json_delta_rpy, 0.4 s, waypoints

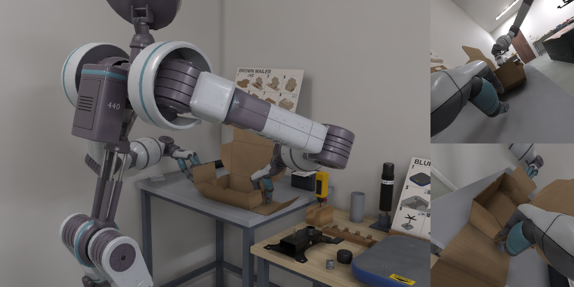R 671 13 23, 19 0 -98, -7 100 -2, 0, tips 18 43 153, 27 59 152, 6 62 152. L 626 389 54, 6 -57 -82, -9 81 -58, 16, tips 21 -33 153, 23 -83 155, 9 -54 93. Base. Camera -732 -1121 637, 69 70 -21, 71 -70 0

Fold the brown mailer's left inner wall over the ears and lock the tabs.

{"right": {"position": {"x": -2.1, "y": -1.5, "z": -24.7}, "rotation": {"roll": 0.4, "pitch": 0.8, "yaw": 0.3}, "thumb": {"thumb_x": 6.4, "thumb_y": 29.0, "thumb_z": -10.4}, "index": {"index_x": 1.5, "index_y": -11.5, "index_z": -5.1}, "middle": {"middle_x": 0.4, "middle_y": -4.0, "middle_z": -1.8}}, "left": {"position": {"x": 5.3, "y": -40.5, "z": 1.7}, "rotation": {"roll": 0.2, "pitch": 0.1, "yaw": 0.0}, "thumb": {"thumb_x": -0.3, "thumb_y": 0.0, "thumb_z": 0.3}, "index": {"index_x": -0.5, "index_y": 0.2, "index_z": 0.0}, "middle": {"middle_x": 0.0, "middle_y": 0.0, "middle_z": 0.1}}}
